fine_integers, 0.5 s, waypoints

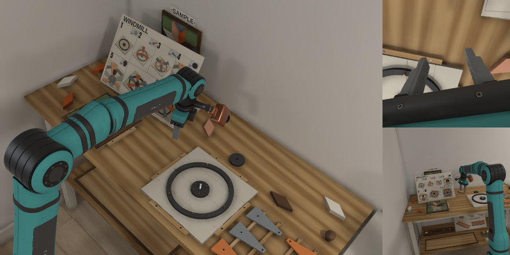R 710 192 98, -5 9 -99, 82 57 1, 58. Camera 74 -638 1176, 45 54 -71, 81 -59 7
71012,19183,9819,-14107,-27071,-830,5811

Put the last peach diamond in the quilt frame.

85036,19372,8751,-23533,-19363,-1654,5811
